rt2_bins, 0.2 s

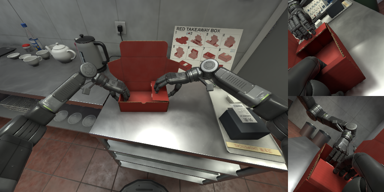R 544 -94 885, -1 46 -89, 0 89 46, 58, tips 15 10 124, 21 81 125, 4 85 126, -12 82 122, -28 83 109. L 545 122 820, 0 -15 -99, 2 99 -15, 7, tips 15 -36 123, 21 -58 125, 5 -58 125, -12 -59 121, -27 -59 109. Base. Head 0 38. Camera 155 1 1275, 68 1 -73, 1 -100 0

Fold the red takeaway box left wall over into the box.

0 128 128 118 110 128 128 112 128 125 128 128 125 128 128 127 127 128 125 128 128 124 128 128 128 128 128 128 128 255 128 131 129 128 128 128 128 128 128 128 128 128 128 128 128 128 128 128 128 128
